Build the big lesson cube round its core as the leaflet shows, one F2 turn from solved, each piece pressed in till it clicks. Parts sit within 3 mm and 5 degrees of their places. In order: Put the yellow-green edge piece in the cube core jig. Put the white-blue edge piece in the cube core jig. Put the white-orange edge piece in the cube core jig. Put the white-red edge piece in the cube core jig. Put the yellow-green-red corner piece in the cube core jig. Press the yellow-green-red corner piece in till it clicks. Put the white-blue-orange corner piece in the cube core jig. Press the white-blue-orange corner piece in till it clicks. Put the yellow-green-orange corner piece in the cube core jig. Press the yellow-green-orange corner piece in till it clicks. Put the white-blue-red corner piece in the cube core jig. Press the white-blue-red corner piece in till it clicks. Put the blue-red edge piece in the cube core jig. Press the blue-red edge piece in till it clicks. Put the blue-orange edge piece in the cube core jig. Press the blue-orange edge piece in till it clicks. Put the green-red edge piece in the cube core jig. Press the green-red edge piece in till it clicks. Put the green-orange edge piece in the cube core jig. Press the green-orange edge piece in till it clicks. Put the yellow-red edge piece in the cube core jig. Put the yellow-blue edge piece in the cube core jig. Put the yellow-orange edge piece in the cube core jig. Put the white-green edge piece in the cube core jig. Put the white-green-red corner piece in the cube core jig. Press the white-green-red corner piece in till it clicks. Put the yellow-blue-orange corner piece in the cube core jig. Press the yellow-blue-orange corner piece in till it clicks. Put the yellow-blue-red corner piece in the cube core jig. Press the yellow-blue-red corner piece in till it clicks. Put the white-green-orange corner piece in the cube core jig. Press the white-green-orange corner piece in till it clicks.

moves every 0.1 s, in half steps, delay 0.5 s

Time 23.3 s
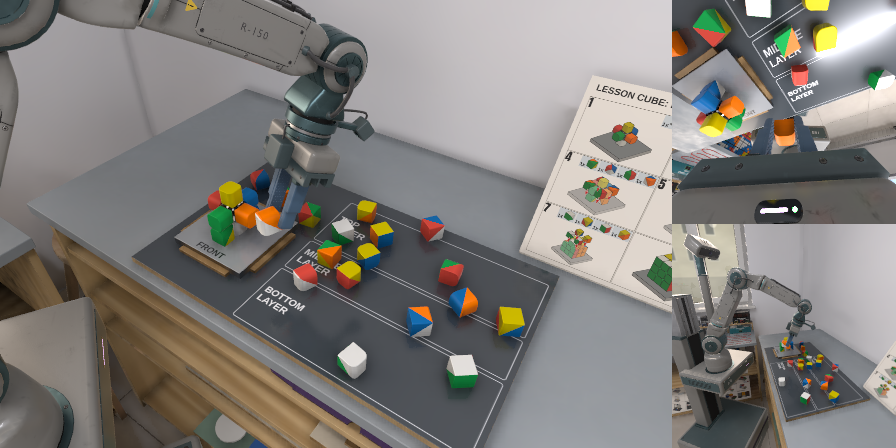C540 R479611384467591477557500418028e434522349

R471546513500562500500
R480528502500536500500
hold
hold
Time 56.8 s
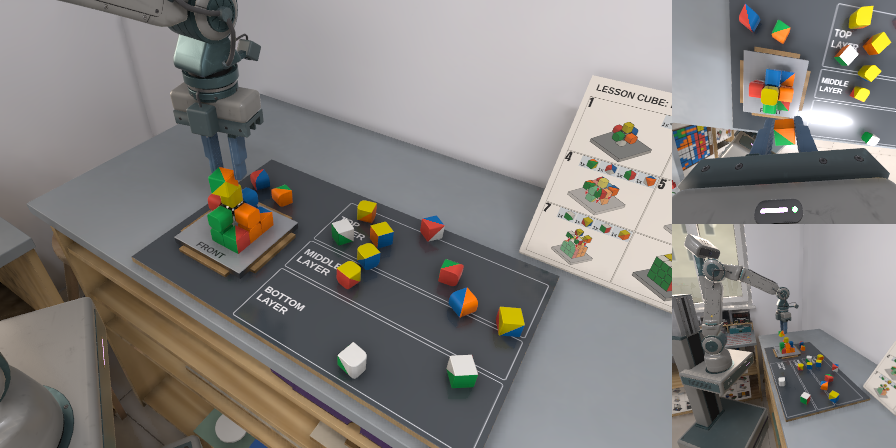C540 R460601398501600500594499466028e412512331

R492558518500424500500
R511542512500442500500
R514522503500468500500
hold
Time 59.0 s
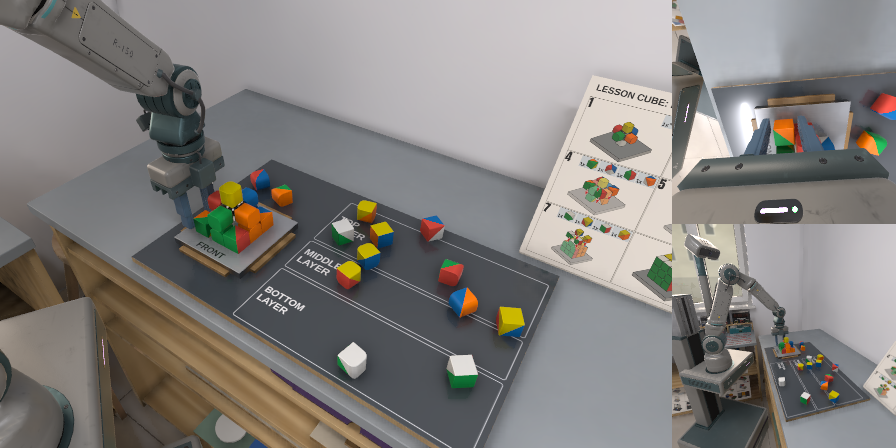C540 R442631408500600500554500584038e419516344

R511500479
R516500488
R510500493
R501496499
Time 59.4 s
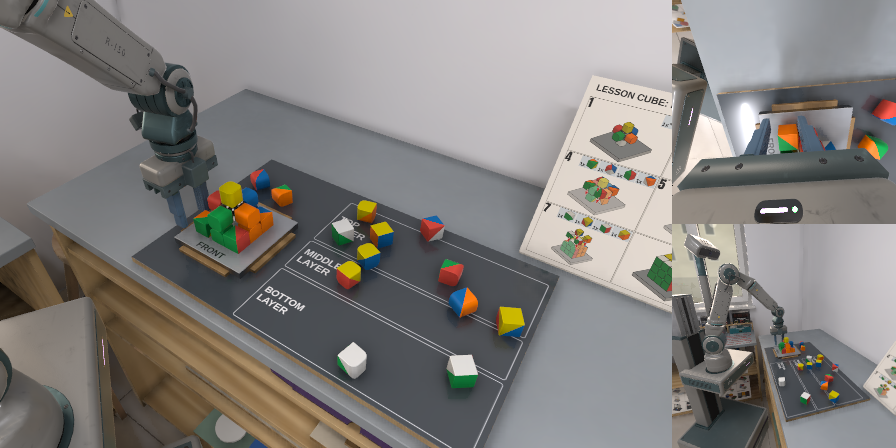C540 R438631408500600500554500584038e417515344

R497492503
R497480503
R501474499
R519482488
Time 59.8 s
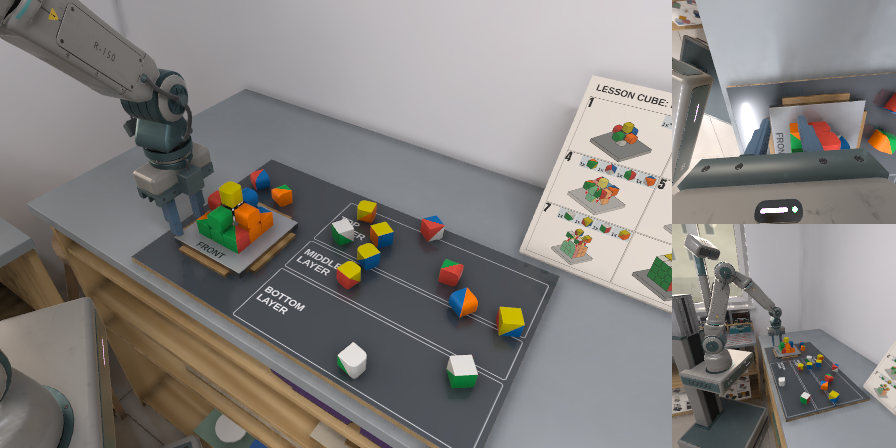C540 R439631403500600500554500584038e416514341

R530496480
R522508485
R509514495
R501516499
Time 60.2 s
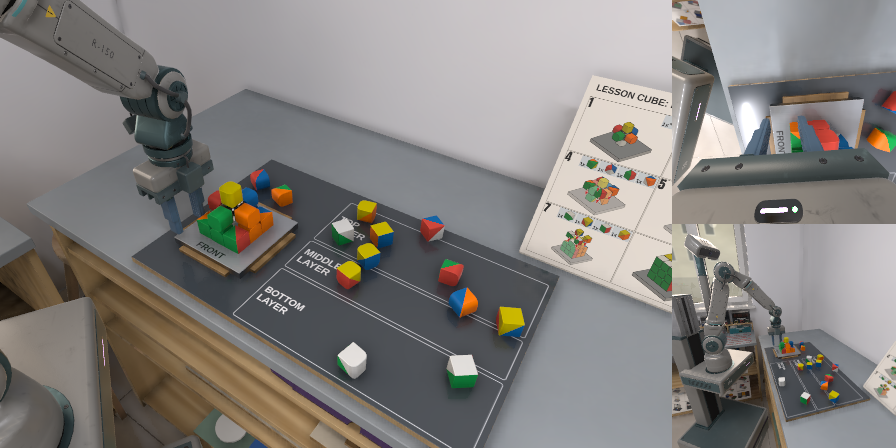C540 R438630403500600500554500584038e415514339

R503518500
hold
hold
R497496500
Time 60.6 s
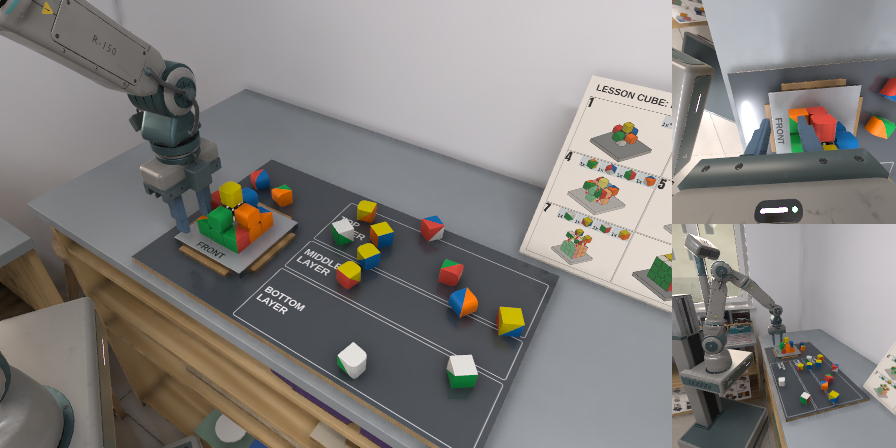C540 R443627400500600500555500584038e415513337

R492474497499502501500
R476444495500508500500
R468424489500514500500
R496428493499516501500
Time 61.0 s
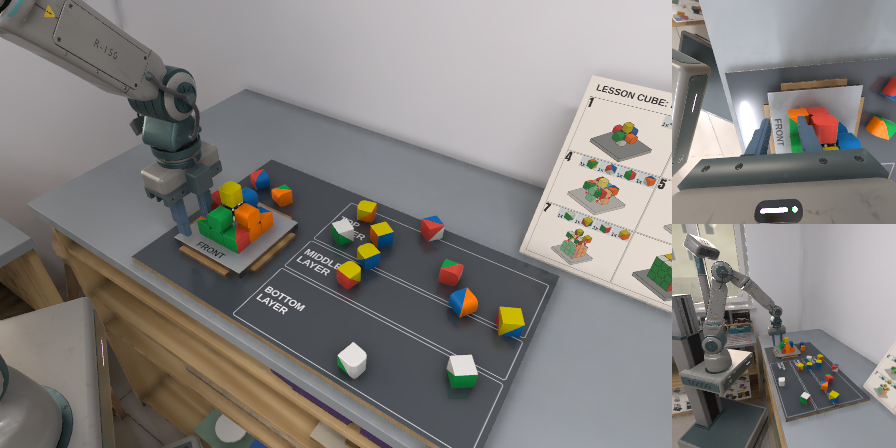C540 R443628400500600501554499584038e416513338

R540440501499518501500
R585460508499520501500
R610478512500520500500
R624494512500518500500
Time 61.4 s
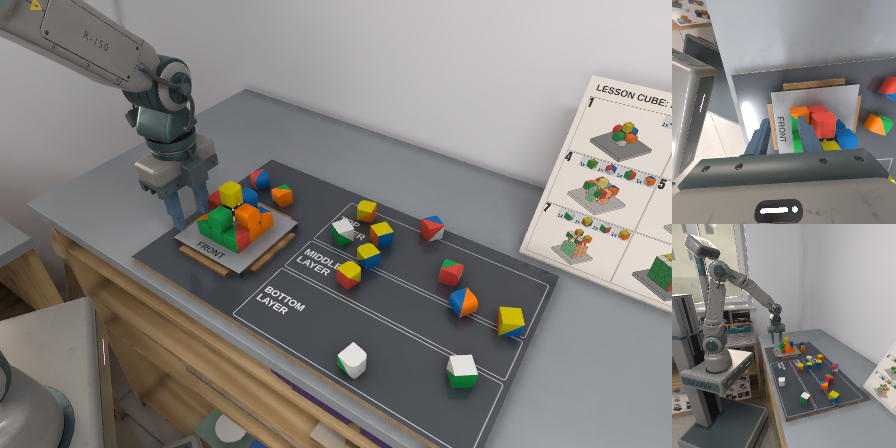C540 R441623400500600501556499583038e412512334

R626502514500518500500
R624508515499518499500e565526551
R624512515499516499500
R624516518501516499500
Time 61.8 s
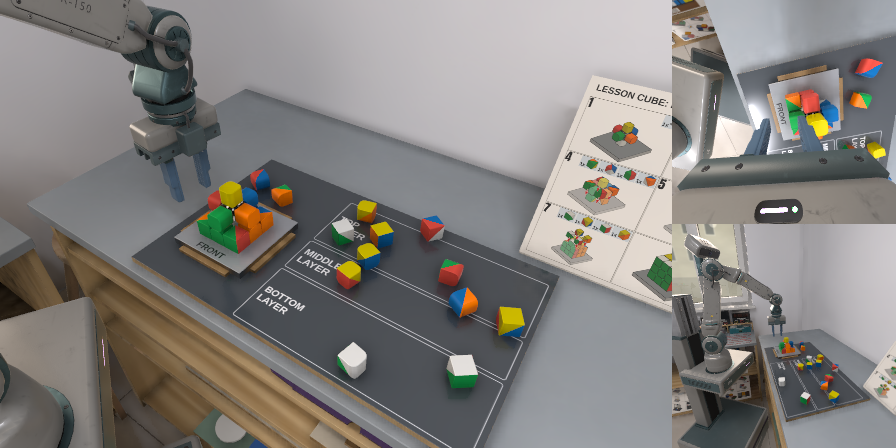C540 R447610400500600500567500574038e410511330

R624518515501516499500
R623522516501516499500
R623524516500516497500
R623526516500516497500
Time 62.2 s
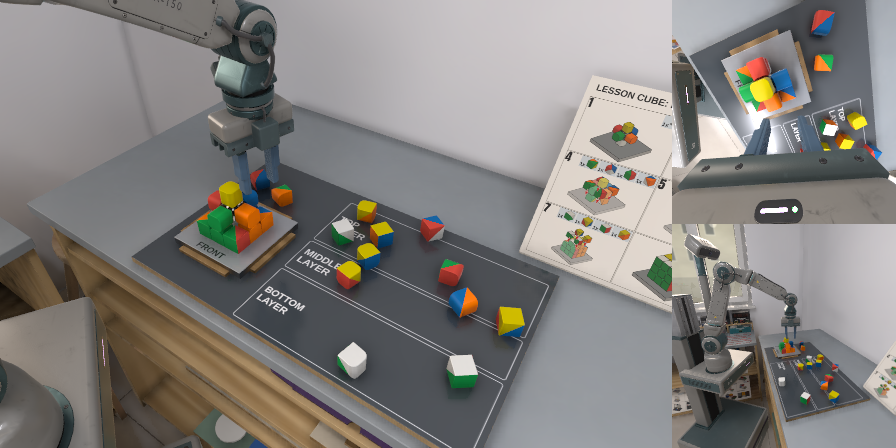C540 R474610403499600500576501565038e423516340

R621528518501516499500
R620532516500518500500
R616534515500520500500
R593534514501518499500
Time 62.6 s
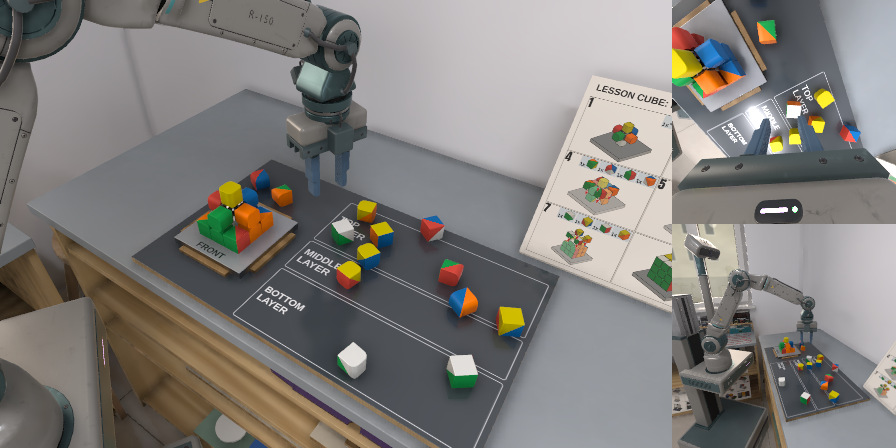C540 R500613407499600500583501555038e440525350

R565530510501516499500
R534518507
hold
hold
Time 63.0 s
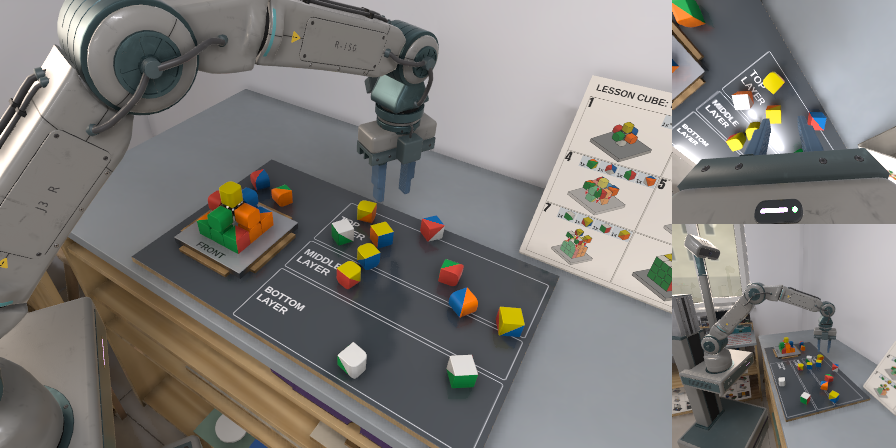C540 R526619410499600500590501544038e458541358

hold
R498520504
R496538507
R496542504
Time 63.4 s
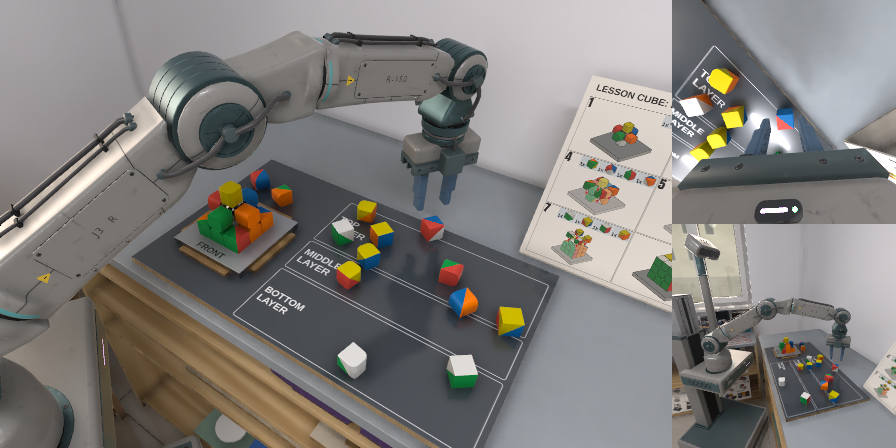C540 R541625412499600500594501534038e469557363

R497532500
R500522500
R500514500
R500506500
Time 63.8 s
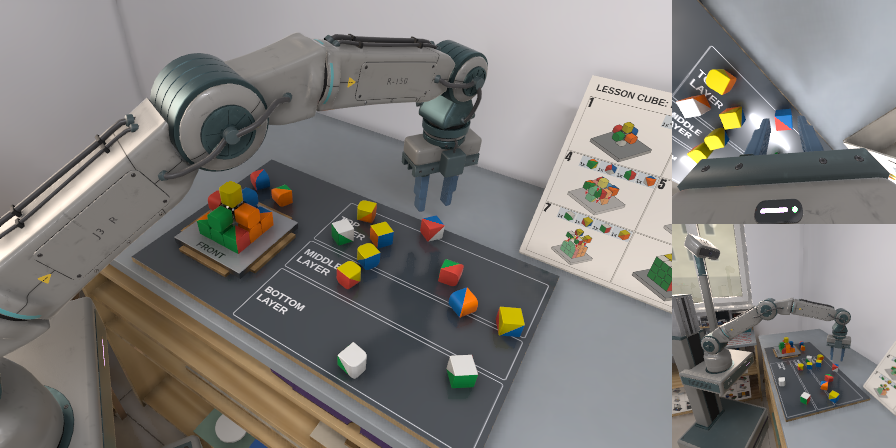C540 R541627413500600500594500534038e469558363

hold
hold
R500500500500500500461
hold
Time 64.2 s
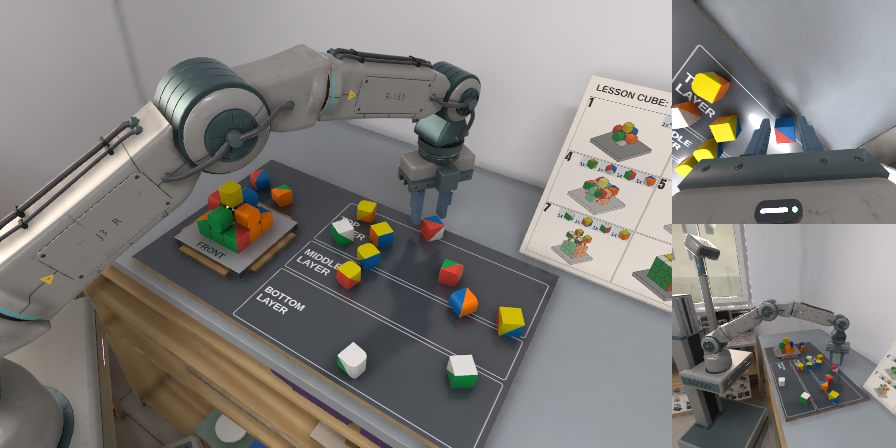C540 R540633413500600500594500534038e469559363

hold
hold
hold
hold
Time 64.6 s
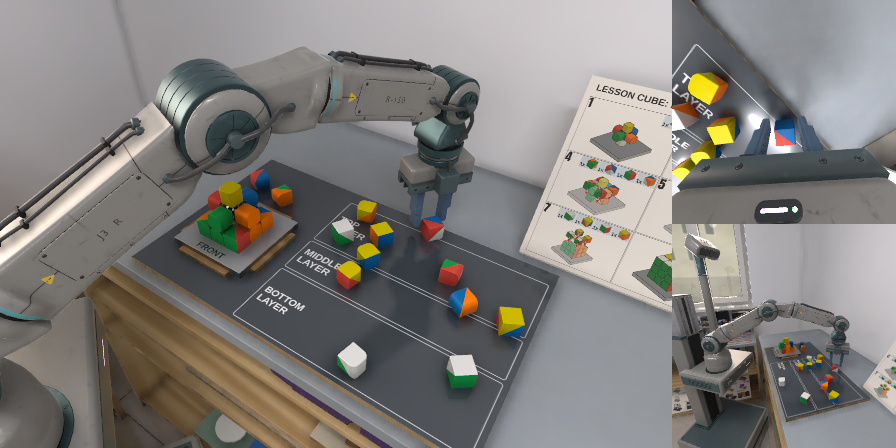C540 R540635413500600500594500534037e469559364

R500478500
R496456501500504500500
R473450509500514500500
R444460520500526500500
R414464529500532500500e435432512
R396466532500534500500
R386470536500534500500
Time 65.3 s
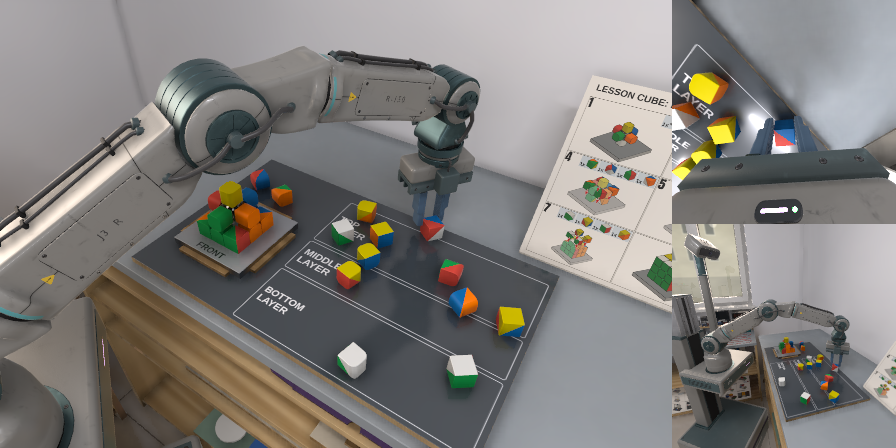C540 R540633413500600500594500534028e469559363

R384476535500532500500
R383478533499530501500
R382480532500530503500
R383482530501532501500
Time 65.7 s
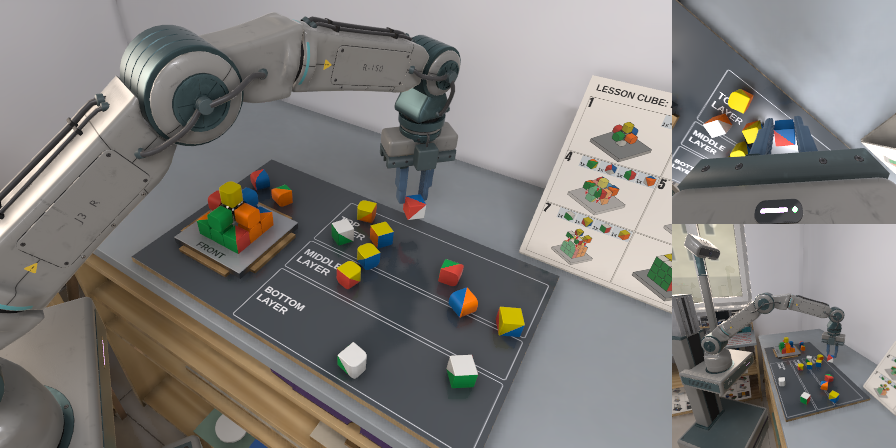C540 R529624417500600500598500519028e461549364

R382486526501532501500
R380492525500532500500
R381498519499532501500
R387510505500534503500
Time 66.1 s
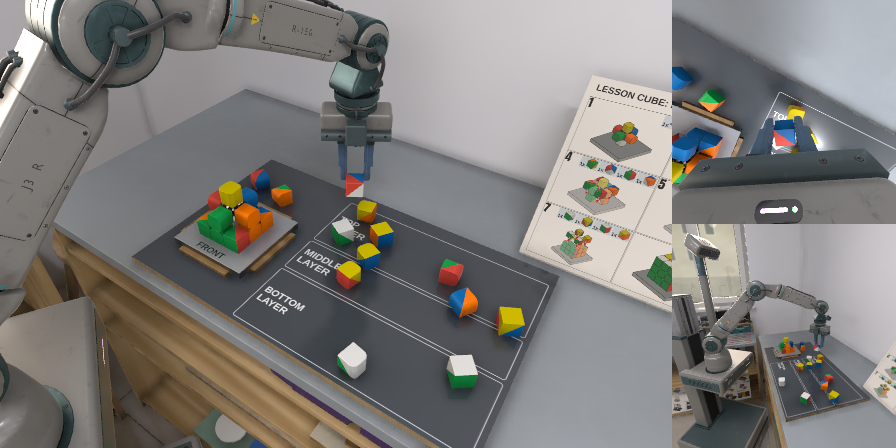C540 R508619423501600500600499497028e444535365

R401522491501534501500
R436532478501528501500
R470534471500522500500
R492524477499514501500
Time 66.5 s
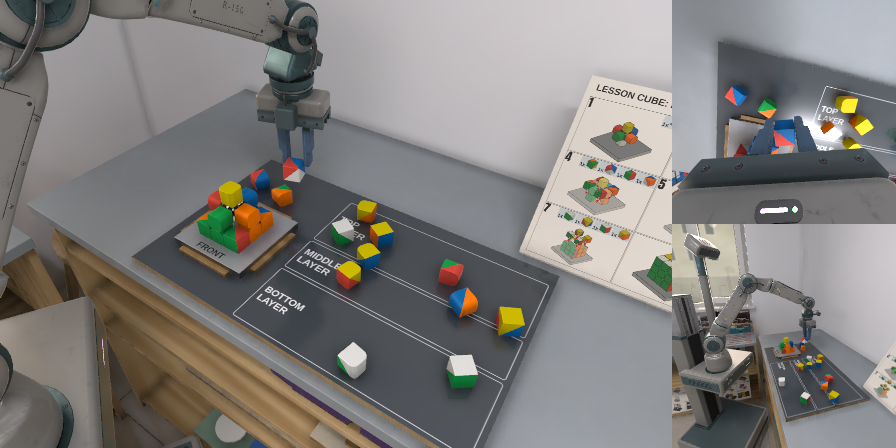C540 R483616429500600500597500474028e429527364

hold
R500500500
hold
R501502499
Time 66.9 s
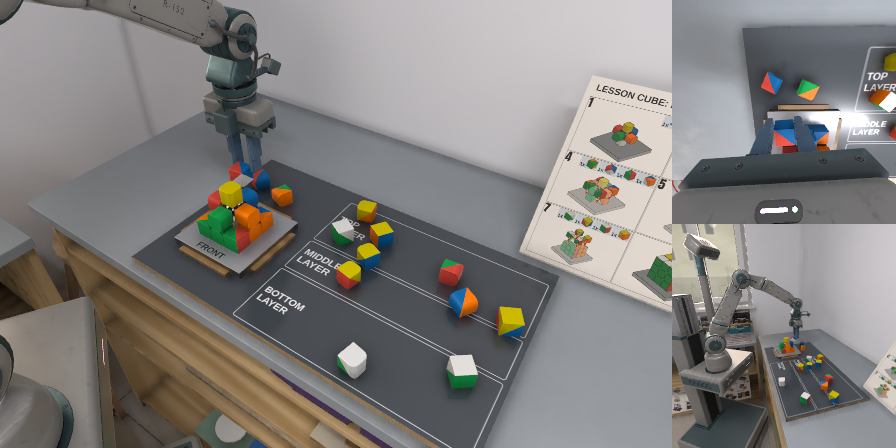C540 R459620429500600500587500450028e419522360

R502514490500496500500
R502528482
R503532483
R505530487500498500500
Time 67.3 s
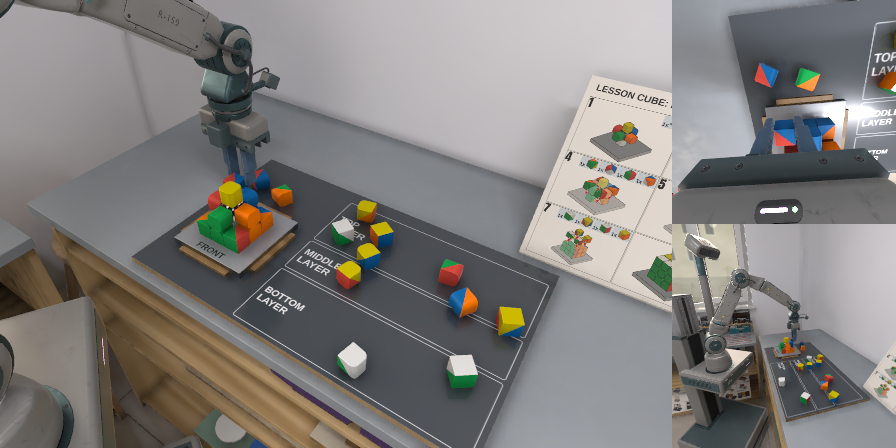C540 R458623426500600500583500445028e419522360

R503522492
R502514496500500500510
hold
hold
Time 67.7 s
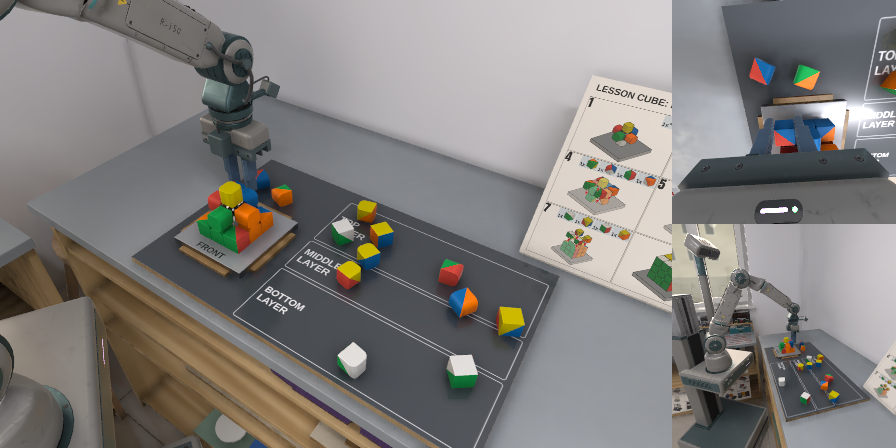C540 R458627423500600500584500446028e419522360

R500500500
hold
hold
R503500509
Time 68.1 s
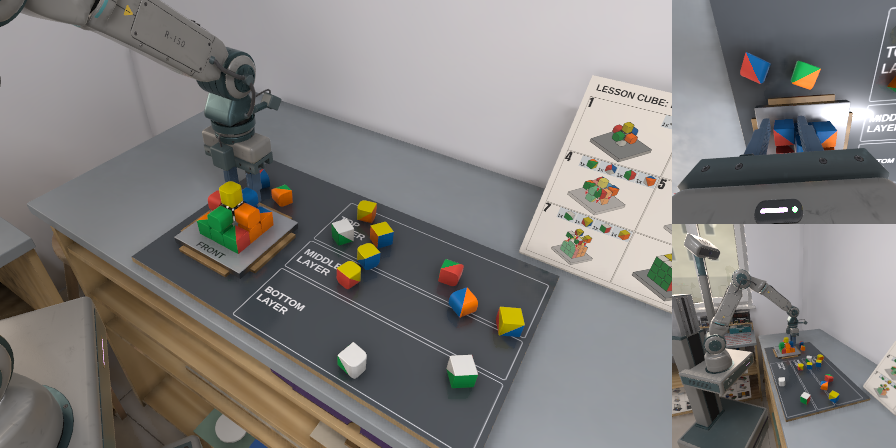C540 R459631422500600500585500447038e420523361

R501500518
R486500526
R470500523
R471500508
R483500491
R492498486
R495500489
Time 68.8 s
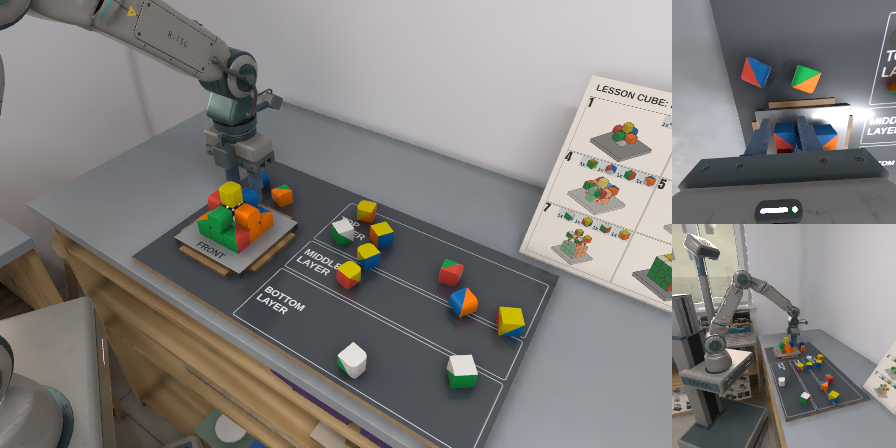C540 R459631424500600500584500446038e421524362

R499496499
R503492503500500500500
R503480503
R500474497
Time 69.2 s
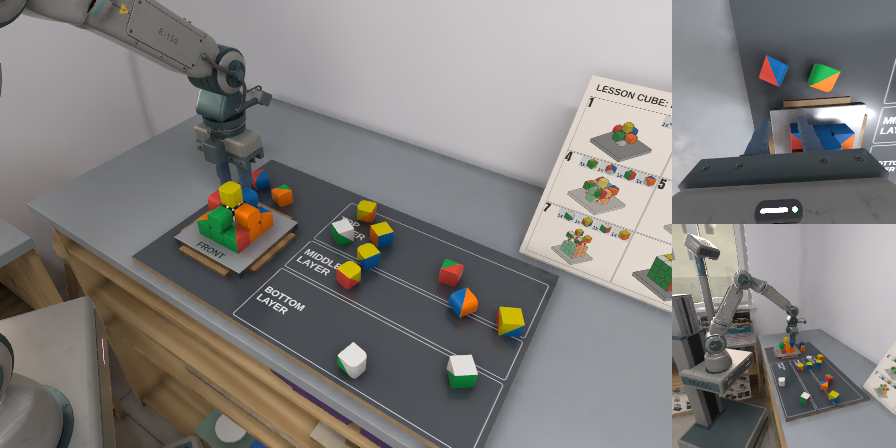C540 R454631426500600500584500447038e419523362

R488482481
R480496470
R485506478
R495512491
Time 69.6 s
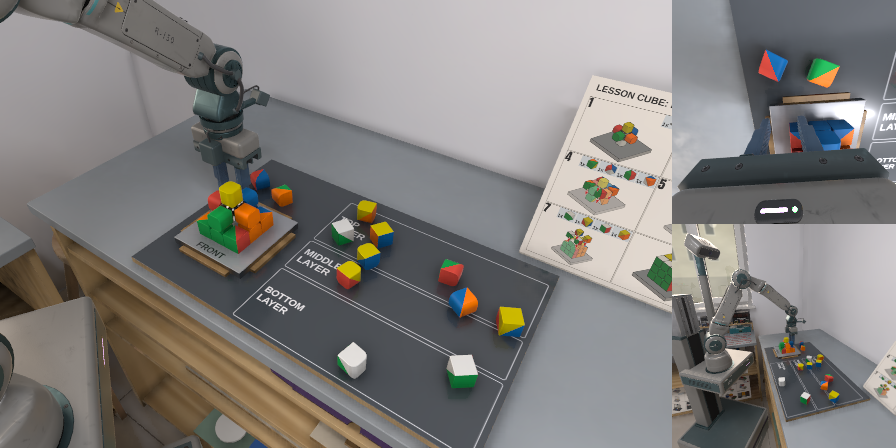C540 R454630425500600500585500447038e418523361

R499518499
R501516499e497506511
R501518499
hold
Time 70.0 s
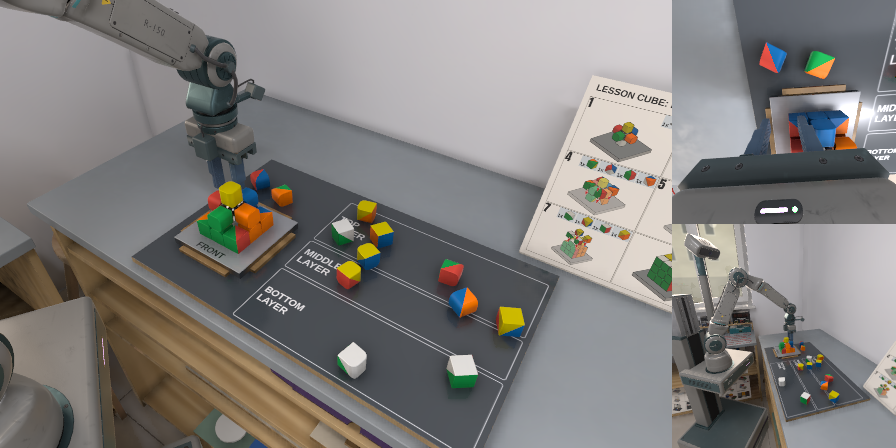C540 R452627423500600500585500447038e416520357

hold
R500502503501502501500
R502486511501506501500
R519476540503522503500
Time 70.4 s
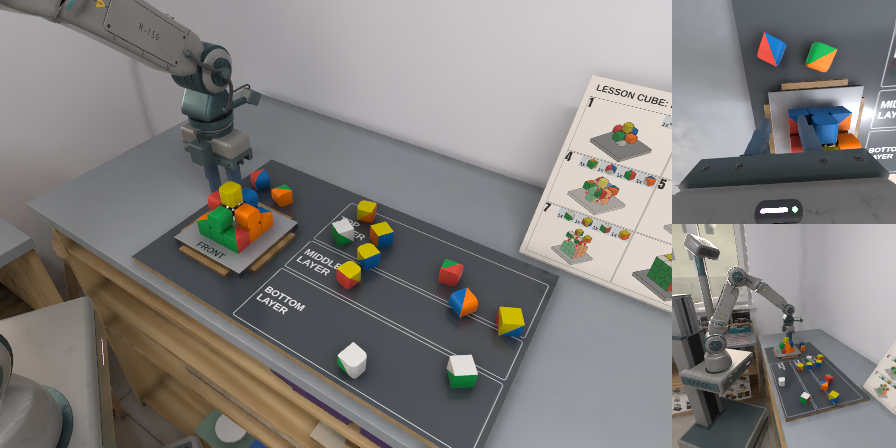C540 R451628421501600500585499447038e416520357

R535478569501540501500
R555490588501548501500
R561498588501550501500
R552510567500544500500
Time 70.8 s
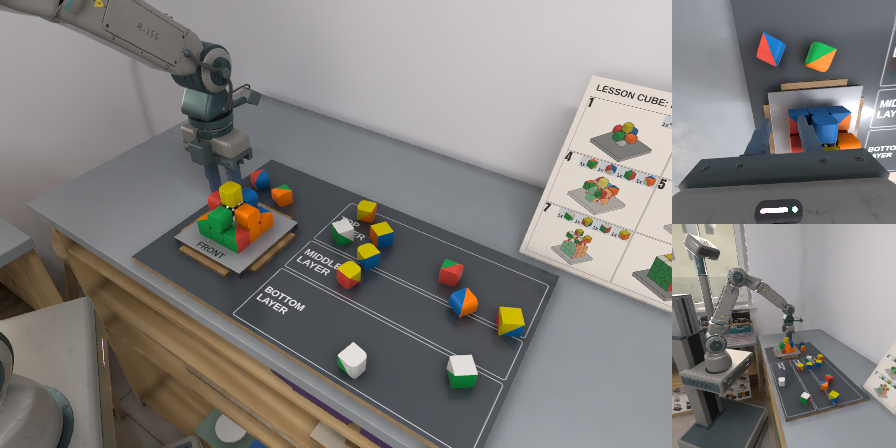C540 R451628421501600499584499446038e415520358

R535520544500534500500
R516516520501518499500
R507506504
hold
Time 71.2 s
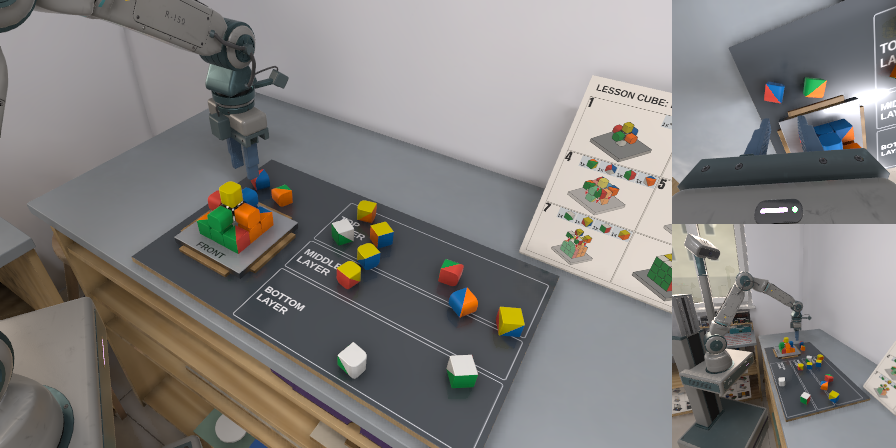C540 R460624436500600500565500424038e418526366

hold
R501512501500502500500
R501526501
R501538501
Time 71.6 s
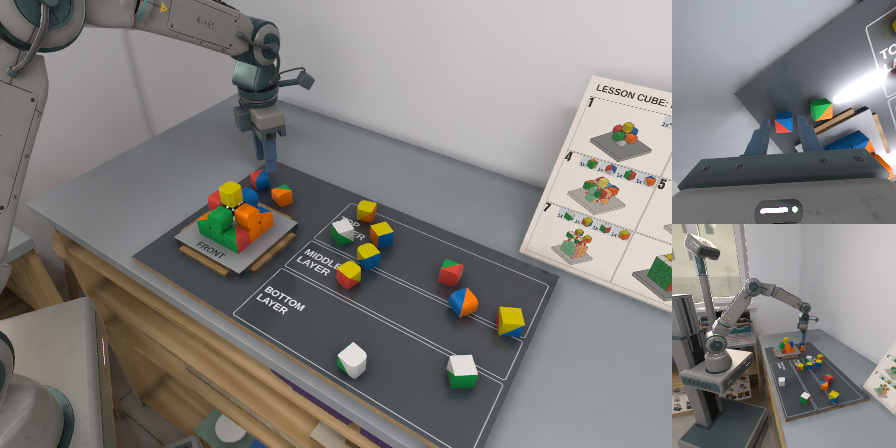C540 R466628444500600500548500412038e422534376

R500542500
R499532499
R499518499
R500506500
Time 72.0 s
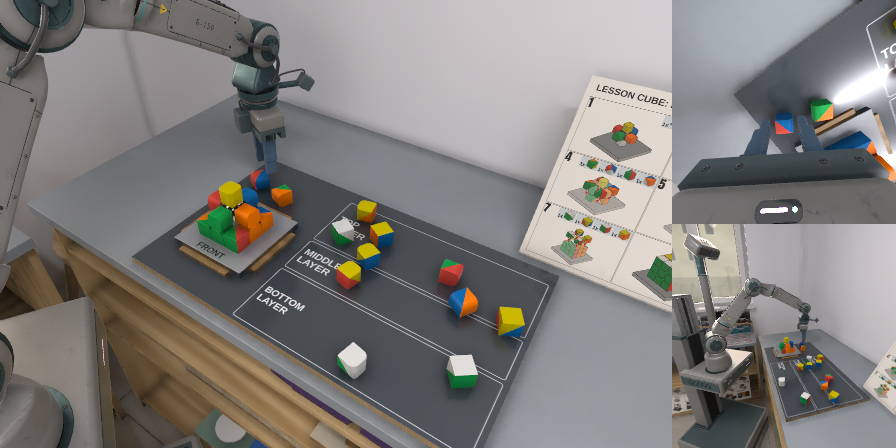C540 R466629444500600500547500412038e422534377

hold
R500500500500500500461
hold
R500500500
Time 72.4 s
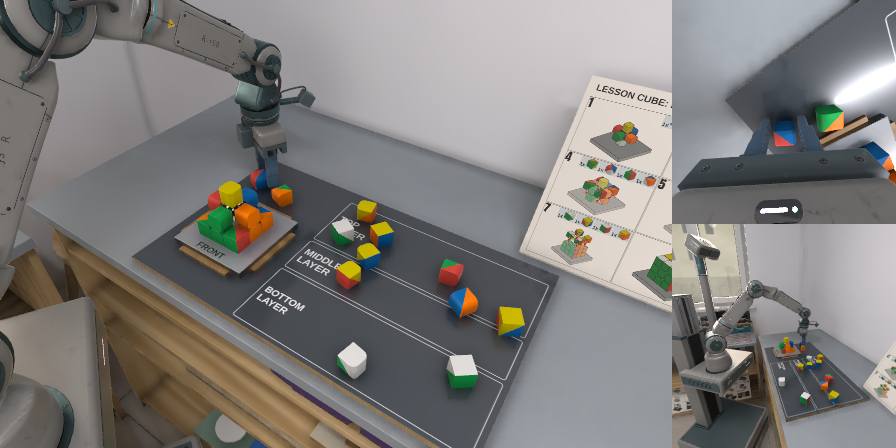C540 R466636444500600500547500412038e423537379

hold
hold
hold
R500476500
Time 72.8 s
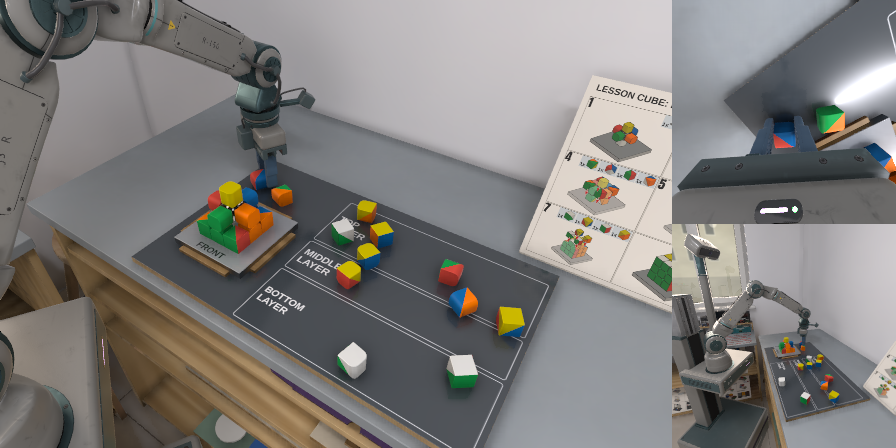C540 R466637444500600500547500412028e423537379

R497452497500496500500
R492432486500480500500
R481426468500464500500
R468434442500452500500
R461450424500448500500
R470474427499454501500
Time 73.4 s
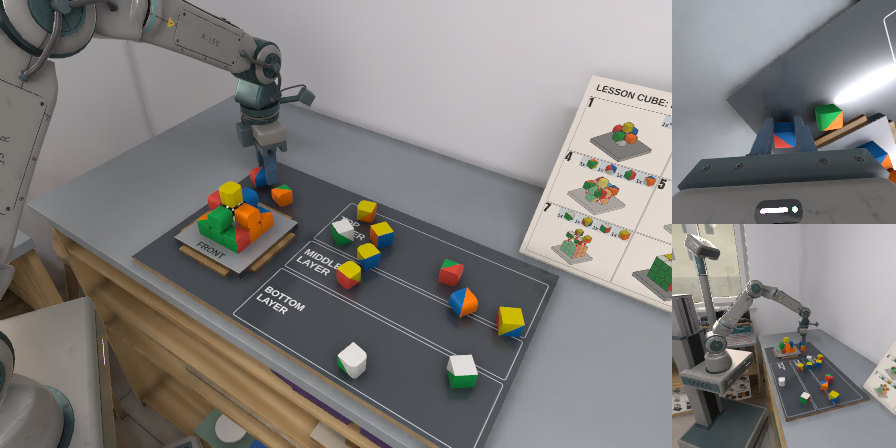C540 R466634445500600500548500412028e423536379

R485492443499466501500
R495500469499482501500
R499500487
hold
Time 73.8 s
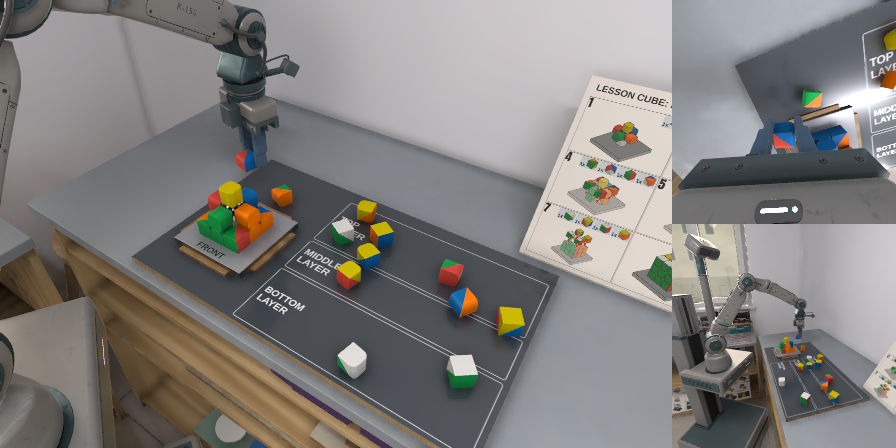C540 R461620436501600501570500429028e420527368

hold
R503514492500498500500
R503530483
R503534483500498500500
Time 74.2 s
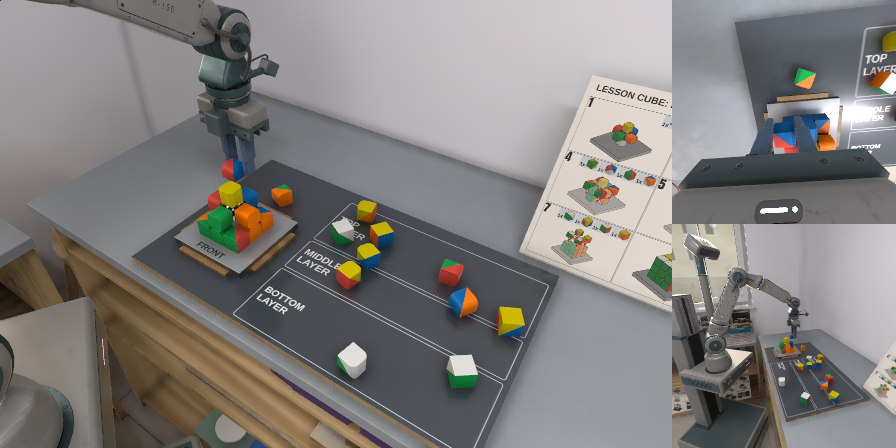C540 R458617426500600500583500445028e418521357

R503530489
R503522494
R502514496500500500510
hold
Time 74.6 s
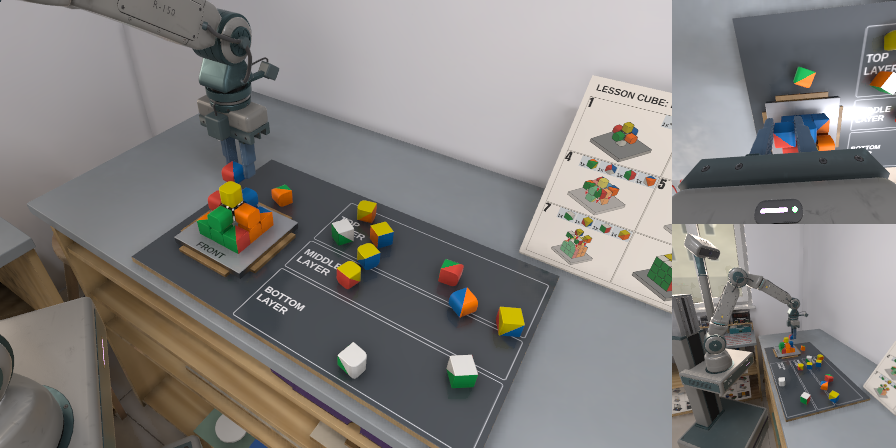C540 R458620424500600500584500446028e418521357

R501502499
hold
hold
hold
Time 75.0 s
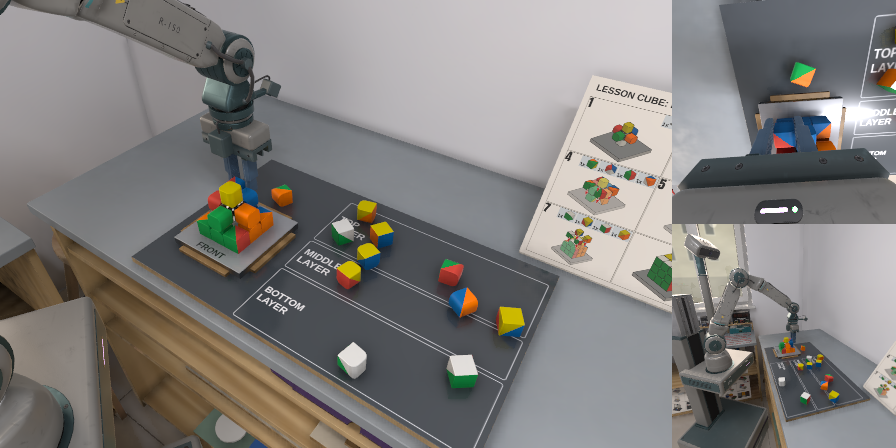C540 R459625422499600500584501446028e419521358

R501500510
R501500521
R486500526
R471498525
R471500508
R480500491
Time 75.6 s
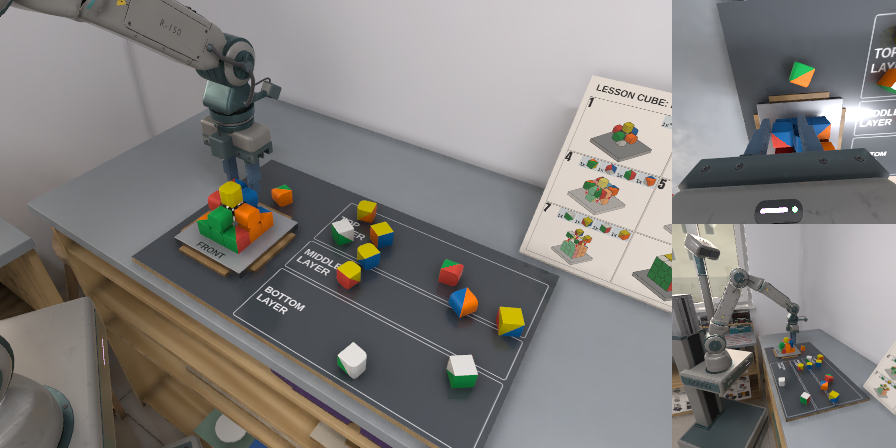C540 R459626422500600500584500446038e419521358

R491500484
R493498490
R499496499
R503490503
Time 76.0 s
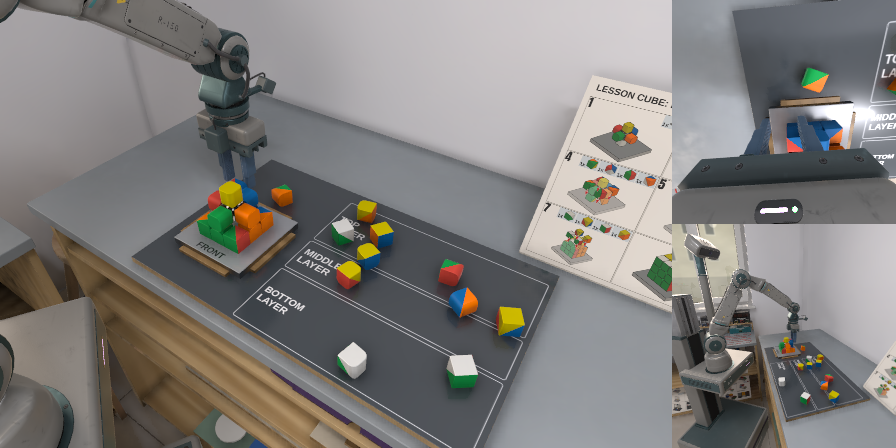C540 R455626427500600500584500446038e419523361

R503472503
R500460497
R488470481
R480490470
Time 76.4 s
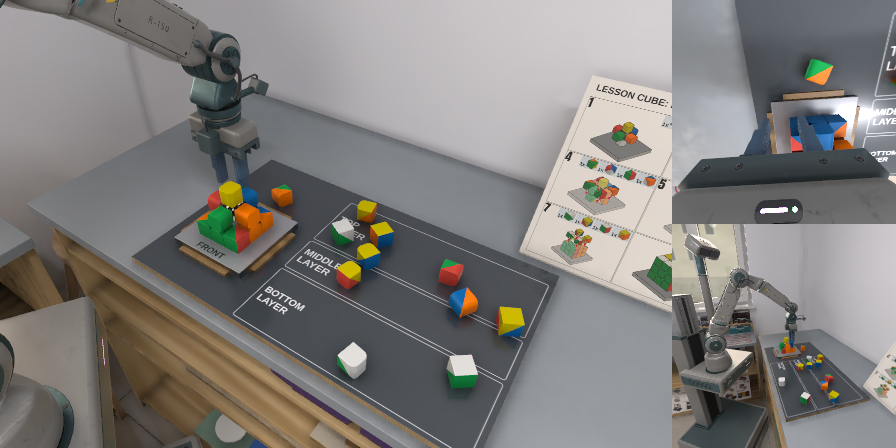C540 R454626425500600500584500446039e417521359

R485508478
R495514491
R500518497e495504510
R500520497
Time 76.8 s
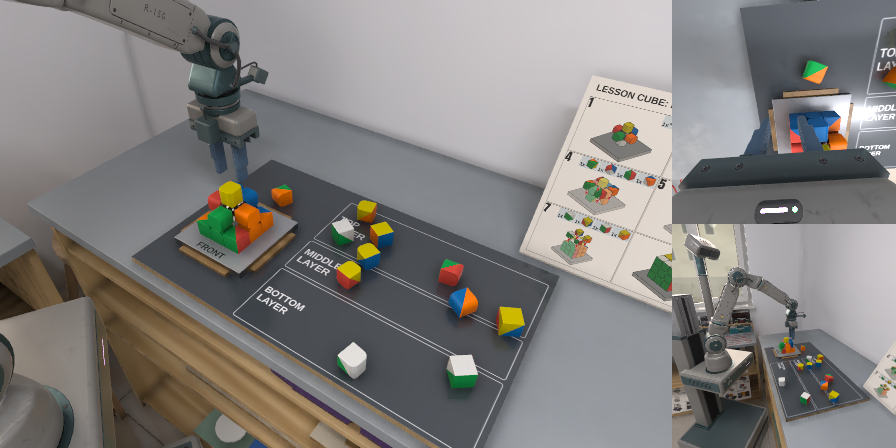C540 R454621425500600500584500446038e417520357

hold
hold
R503500497500502503500
R511484495500506503500
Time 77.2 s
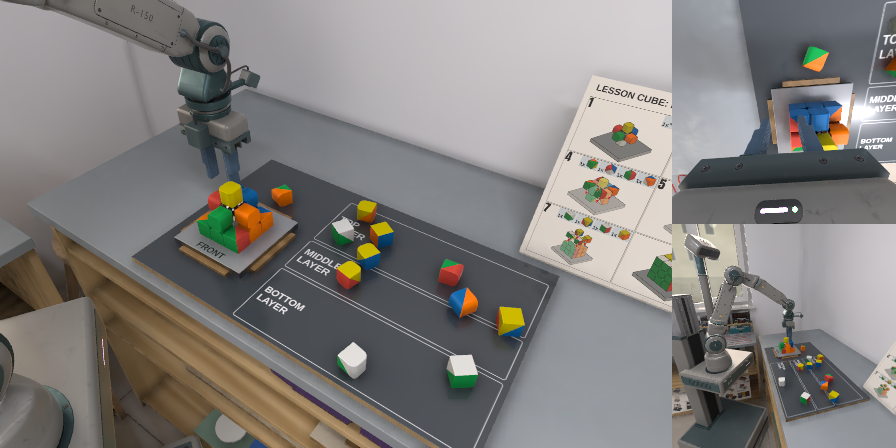C540 R451621421500600500584500446038e415518353

R544478480501512501500
R579484464500516500500
R602496451500518500500
R609502444500516500500
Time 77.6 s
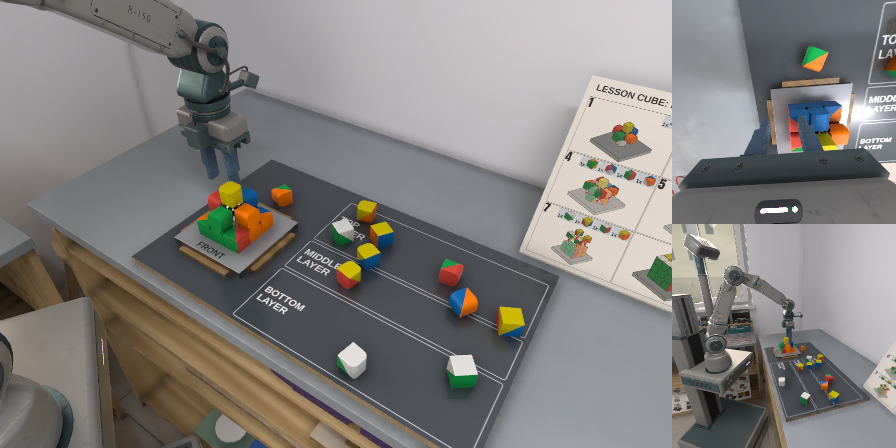C540 R451621421501600500584499446038e414518354

R612504438500516500500
R612504438500516500500
R612504438500516500500
R612506438500516500500
